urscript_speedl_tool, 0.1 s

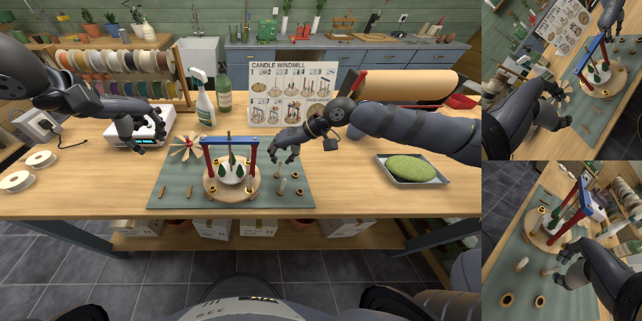R 142 417 369, 0 100 0, -97 0 26, 25, tips 15 27 124, 24 67 125, 7 67 125, -10 40 66, -21 39 60. L -220 263 290, 0 100 0, -45 0 -89, 39, tips 15 -20 125, 24 -74 125, 6 -74 126, -10 -40 66, -22 -39 60. Base. Head -3 49. Camera 522, 0 75 66, 100 0 0

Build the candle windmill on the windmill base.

speedl(in_tool([-0.006, 0.009, 0.125, 0.00, 0.00, 0.00]), a=5) # right
rq_move(206) # right
set_thumb([0.001, 0.023, 0.000]) # right
set_index([0.000, -0.028, 0.000]) # right
set_middle([-0.002, -0.035, 0.001]) # right
set_ring([0.000, 0.000, 0.000]) # right
set_little([0.000, 0.000, 0.000]) # right
speedl(in_tool([0.000, 0.000, 0.000, 0.00, 0.00, 0.00]), a=5) # left
rq_move(152) # left
set_thumb([0.000, 0.000, 0.000]) # left
set_index([0.000, 0.000, 0.000]) # left
set_middle([0.000, 0.000, 0.000]) # left
set_ring([0.000, 0.000, 0.000]) # left
set_little([0.000, 0.000, 0.000]) # left
set_base([0.000, 0.000, 0.00])
set_head([0.00, 0.00])
